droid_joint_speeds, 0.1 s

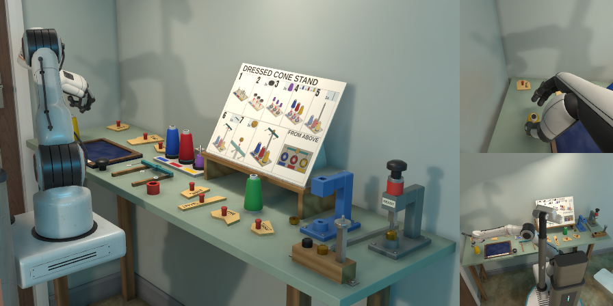R joints -71 34 73 -65 64 103, 436 693 934, 15 45 -88, 95 -31 1, 55, tips 21 28 176, 34 105 178, 9 105 178, -14 57 94, -31 55 84. Torso joints 376. Base. Camera -617 -1506 1490, 61 74 -30, 77 -64 0

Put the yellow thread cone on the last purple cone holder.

[0.00, 0.00, 0.00, 0.00, 0.00, 0.00, 0.60, 0.000, 0.000, 0.000, 0.000, 0.000, 0.000, 0.000, 0.000, 0.000, 0.000, 0.000, 0.000, 0.000, 0.000, 0.000, 0.000, 0.000, 0.000, 0.00]
